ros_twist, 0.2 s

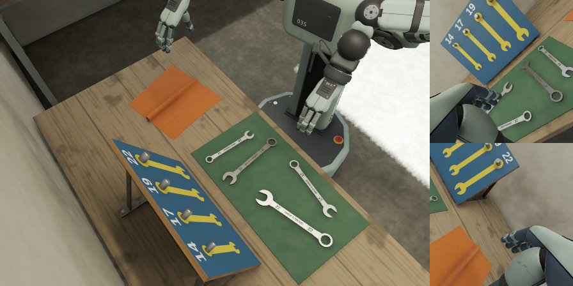R 487 -213 232, 0 -1 -100, 100 0 0, 81, tips 13 -10 103, 18 89 104, 3 90 105, -11 90 102. L 432 188 153, 0 -1 -100, -100 0 0, 81, tips 13 10 103, 18 -89 104, 3 -89 105, -11 -90 102. Base. Camera 990 372 918, -38 -36 -85, -64 77 -4

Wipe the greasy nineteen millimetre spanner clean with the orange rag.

right_twist: {linear: {x: 0.004, y: -0.018, z: -0.006}, angular: {x: 0.02, y: 0.00, z: 0.00}}
right_gripper: {position: 0.081}
right_thumb: {thumb_x: 0.000, thumb_y: 0.000, thumb_z: 0.000}
right_index: {index_x: 0.000, index_y: 0.000, index_z: 0.000}
right_middle: {middle_x: 0.000, middle_y: 0.000, middle_z: 0.000}
right_ring: {ring_x: 0.000, ring_y: 0.000, ring_z: 0.000}
left_twist: {linear: {x: 0.004, y: -0.016, z: 0.001}, angular: {x: 0.02, y: 0.00, z: 0.00}}
left_gripper: {position: 0.081}
left_thumb: {thumb_x: 0.000, thumb_y: 0.000, thumb_z: 0.000}
left_index: {index_x: 0.000, index_y: 0.000, index_z: 0.000}
left_middle: {middle_x: 0.000, middle_y: 0.000, middle_z: 0.000}
left_ring: {ring_x: 0.000, ring_y: 0.000, ring_z: 0.000}
cmd_vel: {linear: {x: 0.004, y: -0.176}, angular: {z: -0.44}}
